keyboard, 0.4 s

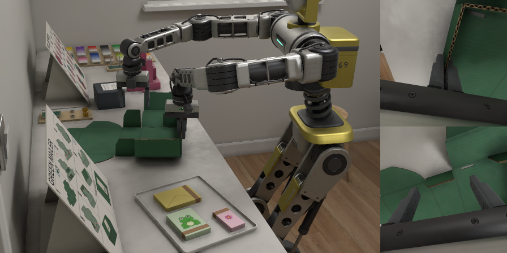R -194 696 1690, 2 100 2, 100 -2 -8, 84. L -20 748 1540, -1 100 0, -100 -1 0, 3. Base. Camera 792, 1 42 91, 100 -1 0

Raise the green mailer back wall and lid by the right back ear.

R> a7 f4 k1 q4 j1 L> x3
